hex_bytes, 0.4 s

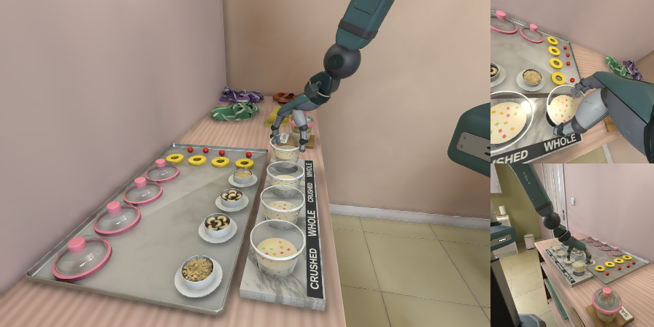R 111 277 645, -6 99 -15, -64 8 76, 79, tips 15 1 124, 21 97 125, 5 94 125. Base. Camera 375, -1 46 89, 100 2 0

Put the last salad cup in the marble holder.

7EB81E8F88357E8803544800800800800800800800800800800800800
